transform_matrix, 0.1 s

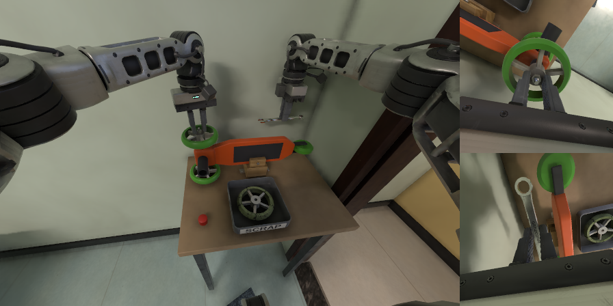R 588 -312 209, 0 0 -100, -100 7 0, 12. L 550 -4 218, 0 0 -100, -22 98 0, 21. Base. Head -11 40. Camera 123 -17 468, 75 -15 -64, -20 -98 0
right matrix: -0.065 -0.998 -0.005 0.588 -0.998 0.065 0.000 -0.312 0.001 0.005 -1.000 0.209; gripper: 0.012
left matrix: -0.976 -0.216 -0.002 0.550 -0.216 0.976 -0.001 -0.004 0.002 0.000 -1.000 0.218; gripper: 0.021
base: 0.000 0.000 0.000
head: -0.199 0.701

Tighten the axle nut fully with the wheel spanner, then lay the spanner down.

right matrix: -0.066 -0.998 -0.003 0.588 -0.998 0.066 -0.001 -0.312 0.001 0.003 -1.000 0.209; gripper: 0.000
left matrix: -0.743 -0.669 -0.001 0.550 -0.669 0.743 -0.001 -0.004 0.002 0.000 -1.000 0.218
